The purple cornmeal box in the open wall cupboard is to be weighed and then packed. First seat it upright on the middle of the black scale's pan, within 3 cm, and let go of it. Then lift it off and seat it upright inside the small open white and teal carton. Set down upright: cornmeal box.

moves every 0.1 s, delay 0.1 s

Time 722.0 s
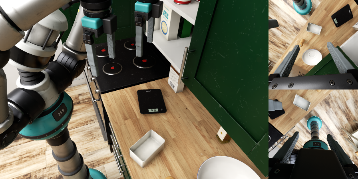C542 R480580363500600500460500408080e426550335 L509579386501600499540500592080e469554427

hold
L504505499500502499500
L510514496501505497500e509506506
L518525493501509495500e517512511
L524534491500512493500e523517515
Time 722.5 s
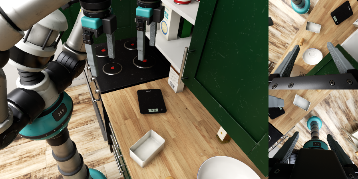C542 R480580363500600500460500408080e426550335 L512583385504600500544498590080e470555428

L529541486499515489500e527523520
L532546480496518484500e526526522
L530544476493518481500e522527524
L526537475490518480500
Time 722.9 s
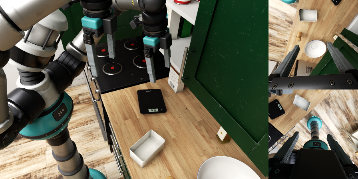C542 R480580363500600500460500408080e426550335 L525601378522597494563490577080e481564436

L522527473487518480500
L517518471486518481500
L512510467486518482500
L510505463485518483500
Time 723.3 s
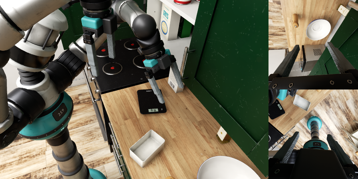C542 R480580363500600500460500408080e426550335 L534612365544584468578482560080e486574446

L508502459484517484500
L506499456483516485500e509514502
L503496456482514488500e509511498
L501496459483511491500
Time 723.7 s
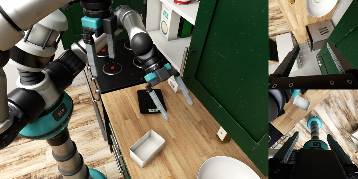C542 R480580363500600500460500408080e426550335 L537612347550561439586475545080e490581449

L499496464485507495500
L497496468486504499500
L496494471486503502500
L496492471485502504500
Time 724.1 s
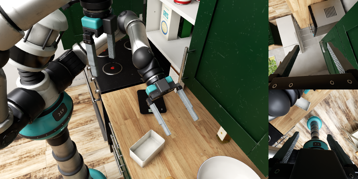C542 R480580363500600500460500408080e426550335 L536611332546543423589479542080e495585445

L496489470482501508500
L495487468479502512500
L496485472477502515500
L496483478476502517500
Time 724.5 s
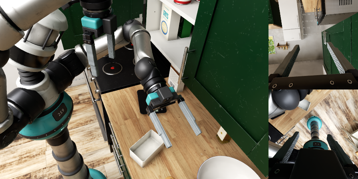C542 R480580363500600500460500408080e426550335 L534605318539526412591504541080e500591439

L496481485476501518500
L496481491478501519500
L498481498479502520500
L499480503479502520500
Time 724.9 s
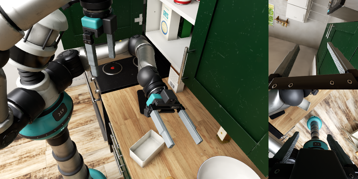C542 R480580363500600500460500408080e426550335 L532598313533504406585541532080e505606435

L500480509479502521500
L500481514479502521500
L502481519480502521500
L503482524481503522500
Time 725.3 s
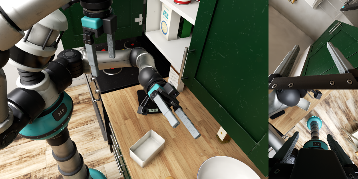C542 R480580363500600500460500408080e426550335 L532589317532485406568573511080e506621435

L503482529481504522500
L504484534481504522500
L504486539481503521500
L504487543481502521500
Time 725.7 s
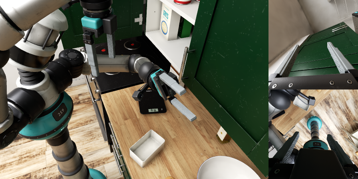C542 R480580363500600500460500408080e426550335 L534582331534470411540590485080e503634440

L505489547481501522500
L506491550481501523500
L505493553482500523500
L504494555483499523500
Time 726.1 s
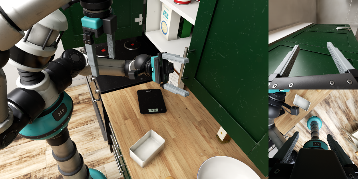C542 R480580363500600500460500408080e426550335 L536578352544459420508591458080e496647447

L503497556485499524500
L503499557486499525500
L504502557486498526500
L505506557486497526500
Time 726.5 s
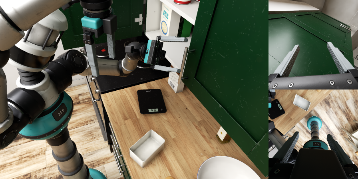C542 R480580363500600500460500408080e426550335 L537577376560462430478576439080e487653456

L506511555487496524500
L505515553488496522500
L507519550489495520500
L509522548490494517500
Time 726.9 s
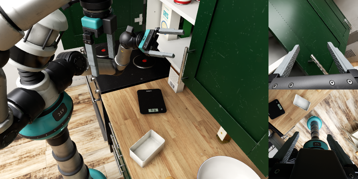C542 R480580363500600500460500408080e426550335 L539582400575473440459552425080e477657463

L513523547490493514500
L518522545491492512500
L522521544492491511500
L524520543493491509500
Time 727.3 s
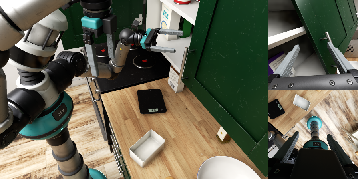C542 R480580363500600500460500408080e426550335 L545592420586482451458532415080e470664463

L526519543493491508500e492502504
L527517543493490508500e495498506
L528517542493490508500
L529516541494491507500
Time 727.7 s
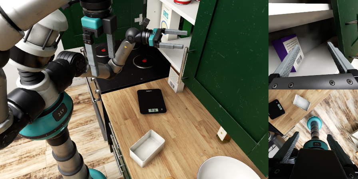C542 R480580363500600500460500408080e426550335 L557600439593489465467517407080e467665464

L528516539494491507500
L526515537494491506500
L523513533495492505500
L520512529496493505500
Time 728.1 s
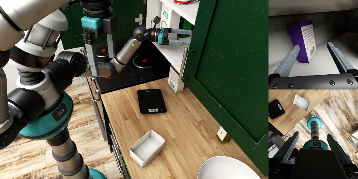C542 R480580363500600500460500408080e426550335 L569607455597496478478506403080e469663465

L515510523496494504500
L511508517497495502500
L506504511499497501500
L502502504
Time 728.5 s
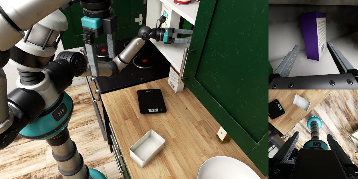C542 R480580363500600500460500408080e426550335 L575611464599499486486500401080e471662465

L500500501
hold
hold
L505500498
L514500496
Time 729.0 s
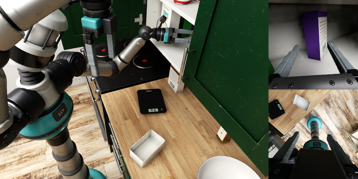C542 R480580363500600500460500408080e426550335 L575611465599500486486500401080e471661465

L520500495
L522500495
L521500496
L521500497500500501500
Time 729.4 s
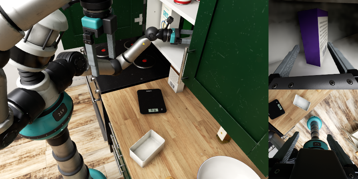C542 R480580363500600500460500408080e426550335 L584611463599500486486500401080e475658464

L522500498
L522499498
L514500492
L502500485
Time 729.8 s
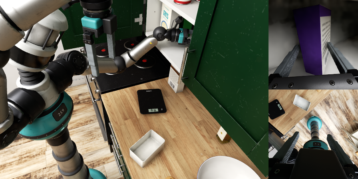C542 R480580363500600500460500408080e426550335 L593610462599501486486500401080e481653464

L494500480
L491501479
L492501479
L494501480
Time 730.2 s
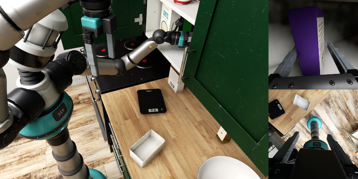C542 R480580363500600500460500408080e426550335 L591610454599500487487500401080e481655461

L496500485
hold
hold
hold
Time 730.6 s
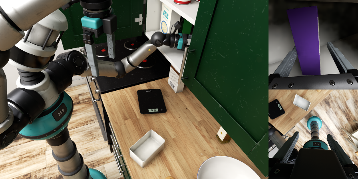C542 R480580363500600500460500408080e426550335 L589611449599501486486500401080e481658459

L507500500
L514500501
L517500502500500499500
L517500502
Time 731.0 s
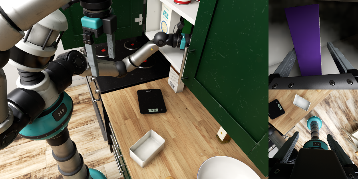C542 R480580363500600500460500408080e426550335 L593611449599500486486500401080e483656458

L514500502
L512500502
L507500502
hold
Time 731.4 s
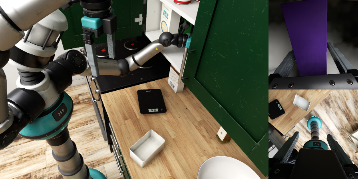C542 R480580363500600500460500408080e426550335 L599611450599500486486500401080e486653457

hold
hold
L500500500500500500470
hold
hold
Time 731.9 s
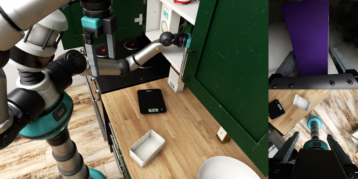C542 R480580363500600500460500408080e426550335 L599610451599500486486500401071e486653457

hold
hold
hold
L500497500
L500492500500500500494
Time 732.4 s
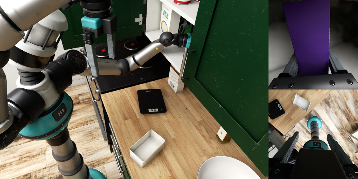C542 R480580363500600500460500408080e426550335 L599610450599499486486500401054e486653457

L493488497500503500500
L481488493500506499500
L468493489500509499500
L460495485499512499500
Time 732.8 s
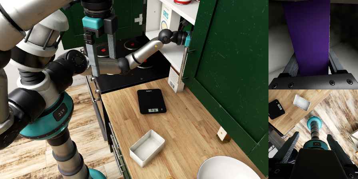C542 R481580363500600500460500408080e426550335 L596608449598501482482500402054e485652459

L455495483499513499500
L454496483500512499500
L453497483500511499500
L453497483500511500500e482516501
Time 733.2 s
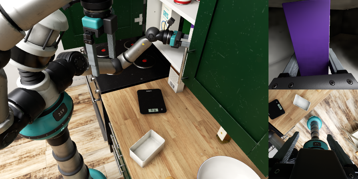C542 R481580363500600500460500408080e426550335 L578607442594500465465500406054e475657465

L453498482500511500500
L454497480500510499500
L455498478499509499500
L457498475499510500500
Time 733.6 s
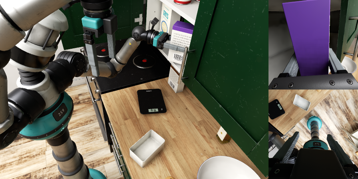C542 R480580363500600500460500408080e426550335 L558607434587500451451500413054e468664465

L460498471500510500500
L463497467500510499500
L469506466499510499500
L478520469499509500500
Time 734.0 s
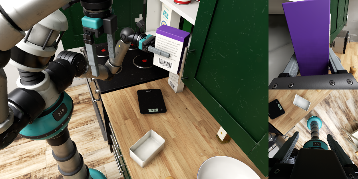C542 R480580363500600500460500408080e426550335 L540607422579500439439500421054e463668464

L488536478
L496550490
L499557497500498499500
L498560498500495500500
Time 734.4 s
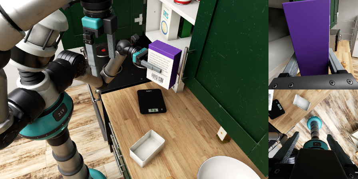C542 R480580363500600500460500408080e426550335 L534622413574499433433500426054e453679455

L497559497500493500500
L496559496500492500500
L495559499501491500500
L495558505501492501500
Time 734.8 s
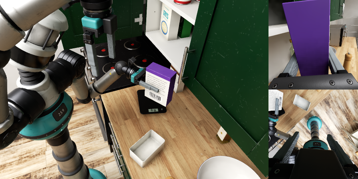C542 R480580363500600500460500408080e426550335 L533648411580499440440500420054e431688438

L494556515500495501500e470498478
L491552526500497500500e480497490
L489544536e487497501
L487538543501499500500
